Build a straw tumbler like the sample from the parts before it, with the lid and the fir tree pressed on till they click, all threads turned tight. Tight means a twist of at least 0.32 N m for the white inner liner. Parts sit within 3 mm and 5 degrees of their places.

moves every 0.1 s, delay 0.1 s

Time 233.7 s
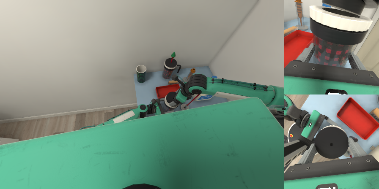C562 R547653323478597514553500585088e646586284 L551681325595518527528500404089e424645261

R502500498499501498500
R500501499497500496500
R498502500496500494500
R498501500497500494500
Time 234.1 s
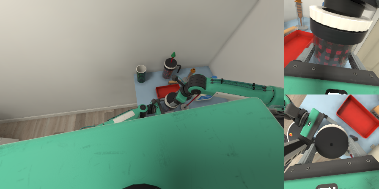C562 R548654323480597512553501585088e645587285 L551681325595518527528500404089e424645261

R498502499498500496500
R498503499498500497500
R498503499498500497500
R498502499
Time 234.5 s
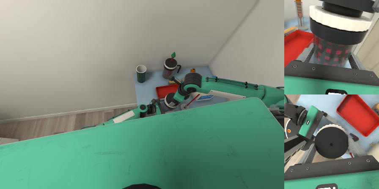C562 R548655323487599508553501585088e642592288 L551681325595518527527500404089e424645261

hold
hold
hold
R500502499
R500505499
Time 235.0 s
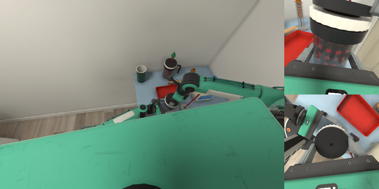C562 R547656323488599507553501585088e641593288 L551681325595518527528500404089e424645261

R499507498
R499509498
R499512498500500500500
R500514498
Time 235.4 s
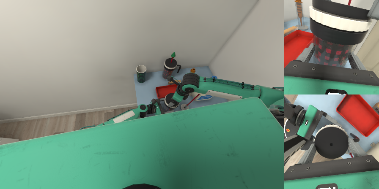C562 R548657324488599508553500585088e641593288 L551681325595518527528500404089e424645261

hold
hold
R500509498
R500505498
